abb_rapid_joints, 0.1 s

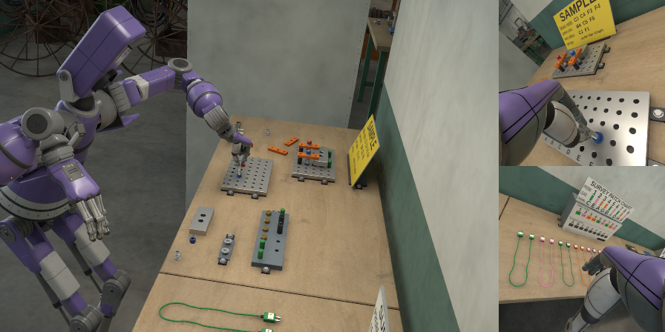R joints 144 93 -76 124 -97 102 -132, 375 -406 317, 0 0 -100, 92 -38 0, 96, tips 15 -12 123, 21 106 124, 4 106 125, -13 107 122. L joints 138 75 -124 120 52 -84 104, 465 393 86, -1 1 -100, -59 -81 0, 0, tips 16 -38 124, 16 -56 125, 7 -44 69, -10 -40 61. Torso joints 425. Base. Camera 939 -1139 954, -24 84 -48, 95 31 7
T_ROB_R: MoveAbsJ [143.8,92.6,-75.9,123.7,-97.5,101.9,-131.9], vmax, fine, tool0;
T_ROB_R: g_MoveTo 96.0;
T_ROB_R: Set_thumb [15.0,-12.1,123.1];
T_ROB_R: Set_index [21.1,105.7,124.2];
T_ROB_R: Set_middle [4.0,106.3,125.3];
T_ROB_R: Set_ring [-12.5,106.7,121.6];
T_ROB_L: MoveAbsJ [138.2,74.8,-124.0,119.9,51.6,-83.8,104.2], vmax, fine, tool0;
T_ROB_L: g_MoveTo 0.0;
T_ROB_L: Set_thumb [16.0,-37.6,123.9];
T_ROB_L: Set_index [16.1,-56.3,124.8];
T_ROB_L: Set_middle [6.7,-43.9,69.1];
T_ROB_L: Set_ring [-9.9,-40.4,61.1];
Set_torso [424.8];
Set_base [0.0,0.0,0.0];

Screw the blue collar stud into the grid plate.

T_ROB_R: MoveAbsJ [143.9,92.5,-75.8,123.7,-97.5,102.0,-131.9], vmax, fine, tool0;
T_ROB_R: Set_thumb [14.9,-12.0,123.1];
T_ROB_L: MoveAbsJ [138.8,84.8,-122.5,121.4,50.3,-67.5,75.7], vmax, fine, tool0;
T_ROB_L: Set_thumb [15.9,-52.8,118.4];
T_ROB_L: Set_index [18.0,-42.8,119.7];
T_ROB_L: Set_middle [6.7,-43.9,66.7];
T_ROB_L: Set_ring [-9.9,-40.4,59.5];
